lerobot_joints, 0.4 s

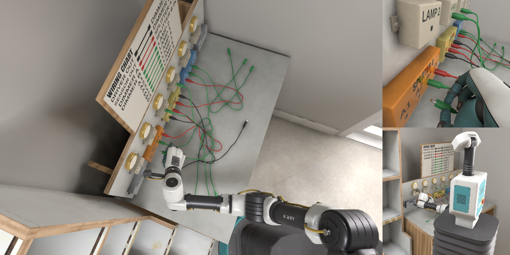R joints 23 10 65 -44 -80 122, 511 -466 841, 38 -31 -87, -37 -91 16, 1, tips 17 34 106, 19 56 108, 6 45 63, -10 43 56, -22 42 51. Torso joints 384. Base. Camera 339 -236 1985, 5 -29 -96, -100 1 -6
{"j1.pos": 22.5, "j2.pos": 10.2, "j3.pos": 65.2, "j4.pos": -43.7, "j5.pos": -80.1, "j6.pos": 121.8, "grip.pos": 1, "thumb_x.pos": 16.9, "thumb_y.pos": 34.4, "thumb_z.pos": 106.3, "index_x.pos": 18.5, "index_y.pos": 56.1, "index_z.pos": 108.3, "middle_x.pos": 6.4, "middle_y.pos": 44.7, "middle_z.pos": 63.0, "ring_x.pos": -10.0, "ring_y.pos": 43.2, "ring_z.pos": 55.6, "little_x.pos": -22.0, "little_y.pos": 42.1, "little_z.pos": 50.8, "t1.pos": 384.5, "forward.pos": 0.0, "left.pos": 0.0, "turn_left.pos": 0.0}

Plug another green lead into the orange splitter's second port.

{"j1.pos": 25.5, "j2.pos": 10.9, "j3.pos": 60.9, "j4.pos": -42.9, "j5.pos": -77.2, "j6.pos": 120.5, "grip.pos": 0, "thumb_x.pos": 18.0, "thumb_y.pos": 40.0, "thumb_z.pos": 104.0, "index_x.pos": 19.6, "index_y.pos": 50.8, "index_z.pos": 105.2, "middle_x.pos": 6.3, "middle_y.pos": 44.8, "middle_z.pos": 63.6, "ring_x.pos": -10.2, "ring_y.pos": 43.5, "ring_z.pos": 55.4, "little_x.pos": -21.6, "little_y.pos": 42.1, "little_z.pos": 50.7, "t1.pos": 384.4, "forward.pos": 0.1, "left.pos": -0.1, "turn_left.pos": 0.0}
